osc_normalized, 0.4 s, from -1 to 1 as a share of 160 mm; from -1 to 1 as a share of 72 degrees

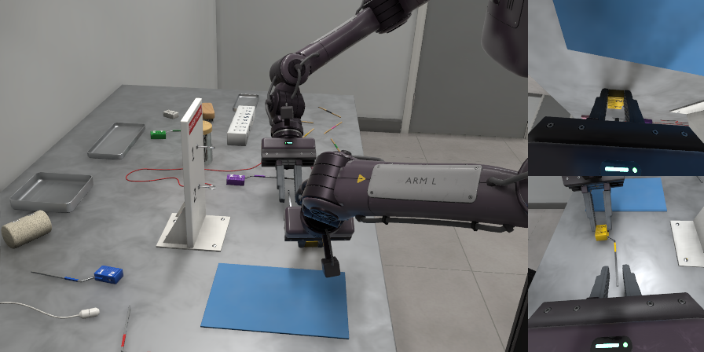R 461 -43 40, -11 76 -65, 99 14 0, 21. L 415 82 17, 8 -63 -77, 99 14 0, 24. Base. Camera 435 913 563, 7 -89 -45, -100 -9 2

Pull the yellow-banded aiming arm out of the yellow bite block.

[0.000, 0.070, -0.053, 0.004, 0.002, 0.004, 0.62, 0.000, 0.000, 0.000, 0.000, 0.000, 0.000, 1.00, 0.000, 0.000, 0.000]
